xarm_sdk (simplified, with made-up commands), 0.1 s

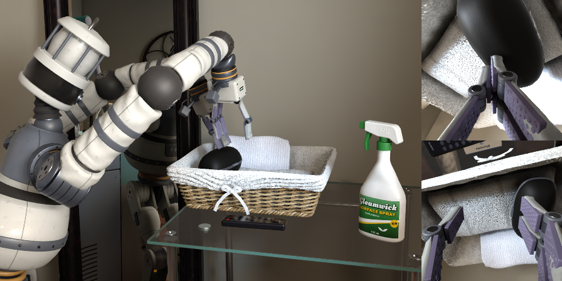R 484 -196 1055, 23 12 -97, -48 88 0, 70. L 522 -79 1006, 32 -21 -93, 4 98 -21, 0. Camera -214 -1315 1313, 48 85 -21, 87 -50 -3
right.set_servo_cartesian([484.0, -196.4, 1055.0, 180.0, 14.9, -151.5])
right.set_gripper_position(496)
left.set_servo_cartesian([521.9, -78.7, 1005.8, -167.3, 18.5, -178.1])
left.set_gripper_position(0)

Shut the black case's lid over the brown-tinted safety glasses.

right.set_servo_cartesian([484.1, -196.3, 1054.8, 180.0, 14.8, -151.5])
right.set_gripper_position(500)
left.set_servo_cartesian([521.4, -77.7, 1011.7, -167.3, 18.5, -178.0])
